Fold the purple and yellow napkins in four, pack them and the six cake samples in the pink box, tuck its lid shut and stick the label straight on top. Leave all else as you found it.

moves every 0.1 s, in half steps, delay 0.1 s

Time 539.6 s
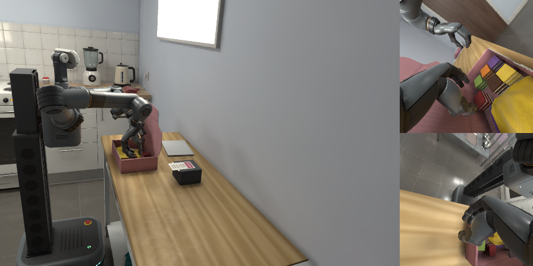C519 R439636551536593507407535508027t517525623i525568624m506568624r485569621e375567500 L433641614534594494459521589054t517488624i527418625m506418625r487460566e368602719

L469464516488506518500
L482480509493502512500
hold
hold
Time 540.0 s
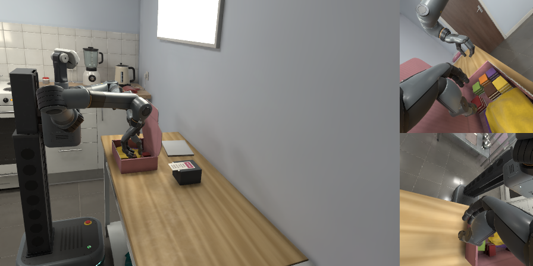C519 R439636551536593507407535508027t517525623i525568624m506568624r485569621e375567500 L426634617522596485459524588055t517489624i527417625m506417624r487460566e362595723

hold
hold
hold
R501500502 L501500502 B499500500
R507500503 L506500501 B497500500
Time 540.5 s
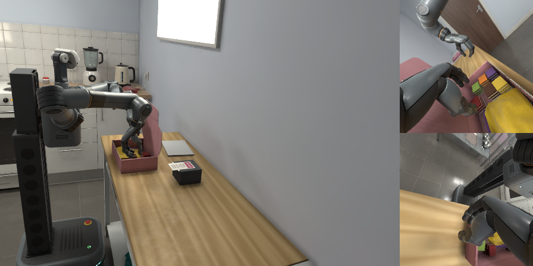C519 R439636551536593507407535508027t517525623i525568624m506568624r485569621e375567500 L426634617522596485459523588055t517489624i527417625m506417624r487460566e362595723

R509500503 L509500503 B495500500
R511500505 L511498505 B494500500
R513498506 L513498506 B492500500
R517498508 L519500507 B490500500
